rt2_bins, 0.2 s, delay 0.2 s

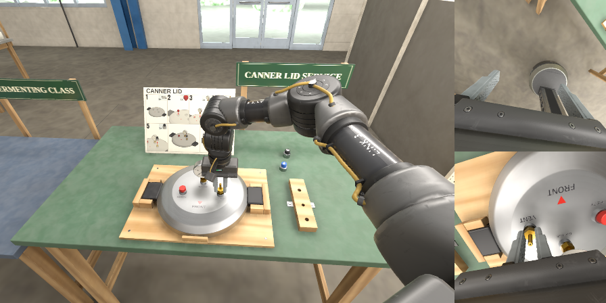R 608 -235 96, 0 0 -100, 48 88 0, 19. L 434 367 282, 0 0 -100, 0 -100 0, 110. Base. Head -25 38. Camera 128 -36 660, 71 -33 -62, -42 -91 0

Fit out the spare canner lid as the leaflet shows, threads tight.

0 128 128 128 129 127 36 255 128 128 128 128 128 128 0 128 128 128 128 128
